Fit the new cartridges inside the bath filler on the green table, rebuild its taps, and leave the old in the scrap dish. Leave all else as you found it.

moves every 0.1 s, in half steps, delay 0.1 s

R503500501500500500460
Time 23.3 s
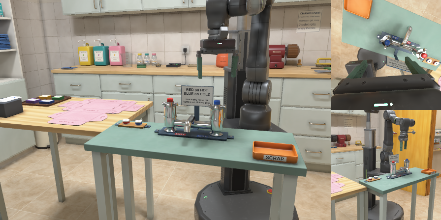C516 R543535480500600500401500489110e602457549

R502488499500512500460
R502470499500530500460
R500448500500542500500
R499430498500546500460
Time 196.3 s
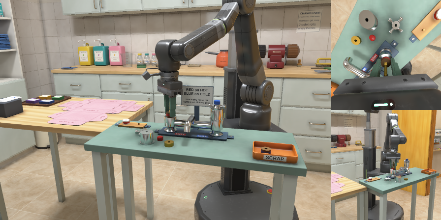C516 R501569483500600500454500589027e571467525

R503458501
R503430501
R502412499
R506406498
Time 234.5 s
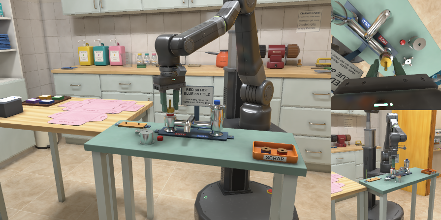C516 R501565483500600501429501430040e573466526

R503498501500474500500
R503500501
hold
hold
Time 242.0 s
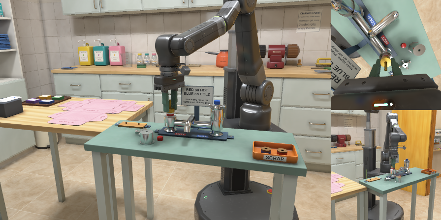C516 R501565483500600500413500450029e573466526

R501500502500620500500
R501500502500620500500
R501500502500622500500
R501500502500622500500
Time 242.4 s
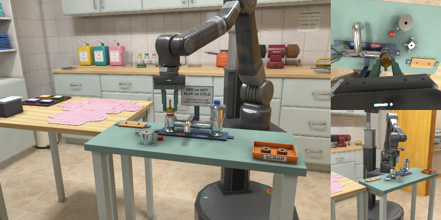C516 R501565483500600500406500535029e573466526

R501500502500622500500
R501500502500622500500
R501500502500622500500
R501500502500622500500
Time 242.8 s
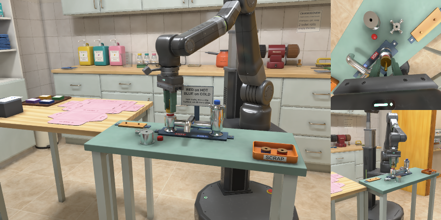C516 R501565483500600500469500595029e573466526

R501500502500622500500
R501500502500622500500
R501500502500622500500
R501500502500622500500
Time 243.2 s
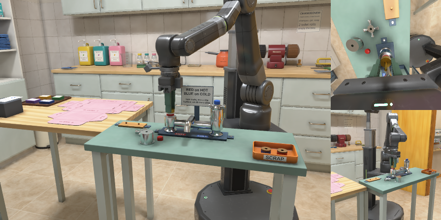C516 R501565483500600500555500584029e573466526

R501500502500622500500
R501500502500622500500
R501500502500622500500
R501500502500622500500
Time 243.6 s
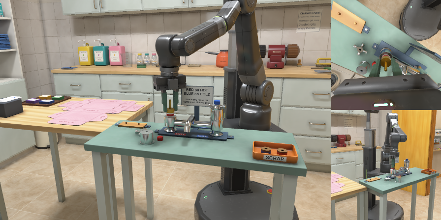C516 R501565483500600500600500509029e573466526

R501500502500616500500
R501500502500586500500
R501500502500556500500
R501500502500530500500
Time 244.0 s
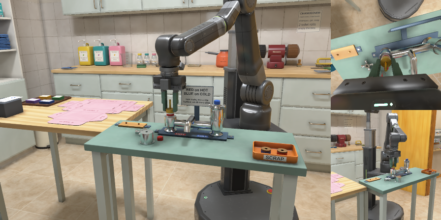C516 R501565483500600500588500453030e573467526

hold
hold
R501500502501504502516
hold
hold
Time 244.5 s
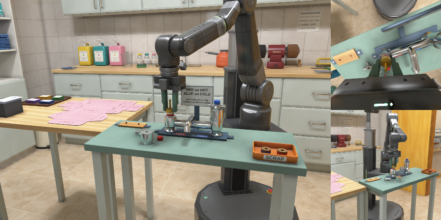C516 R501565483500600500584500446031e573467526

hold
hold
hold
R503494501500494500500
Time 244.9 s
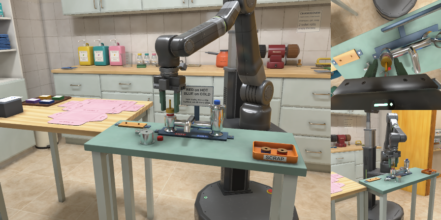C516 R501566483500600500583500445047e573467526

R503480501500458500500
R500462500498420501514
R496440495498402501500
R492428488500398500500
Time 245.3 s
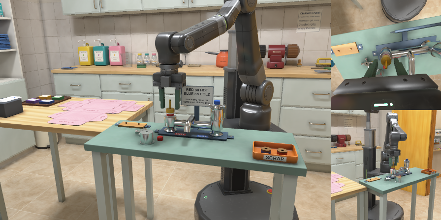C516 R501560483500600500598500481047e574465528

R478442474500398500500
R464470460500398500500
R452510449500398500500
R450542442500398500500
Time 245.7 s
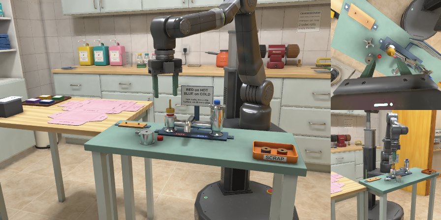C516 R496550478500600500590500545061e572467525

R453560446500398500500
R461562455500398500500
R468556465498398501500
R475550471498398501500
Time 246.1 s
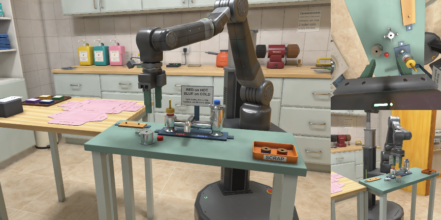C516 R486561466501600500535500594061e561476514

R480540480498398501500
R486532486501404502500
R493522492501440502500
R499514496500478500500
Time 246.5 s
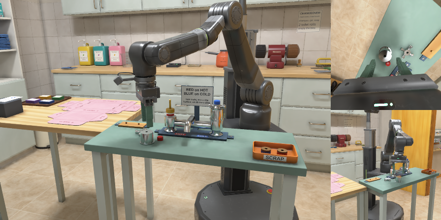C516 R481571461500600500457500591061e555483508

hold
R501500502
hold
hold
R503520501
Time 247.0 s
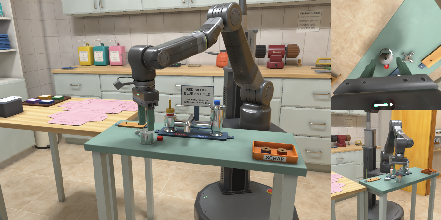C516 R481573460500600500454500589061e554483508

R503540501
R501542502
R501528502498500501472
R503514501
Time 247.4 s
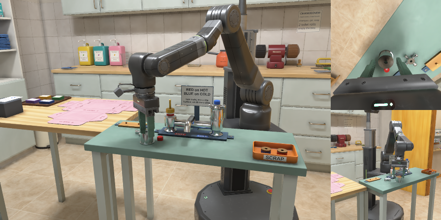C516 R480580460500600500454500589061e553485506

R503506501
hold
hold
hold
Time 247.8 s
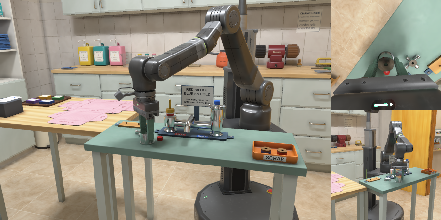C516 R481582460500600500454500589043e552486506

hold
hold
R503480503
R506460506
R517438517
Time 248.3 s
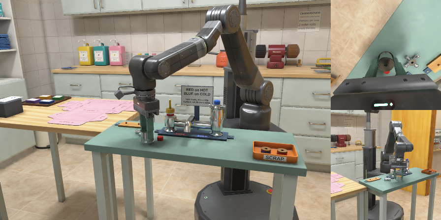C516 R481578461500600500454500589043e554484507

R528426532
R536416542
R543414549
R546416552
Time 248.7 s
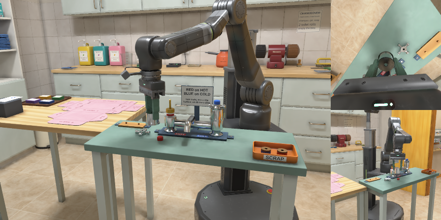C516 R488561468500600499454501589043e563474516

R548420553
R548430551
R546444547
R537472540
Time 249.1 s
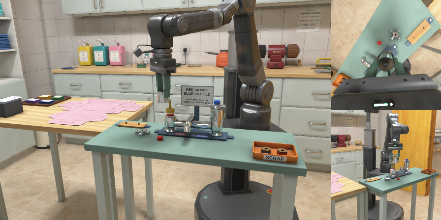C516 R498547479500600499454501589043e574466527

R527502529
R514532516
R506548506
R503550501
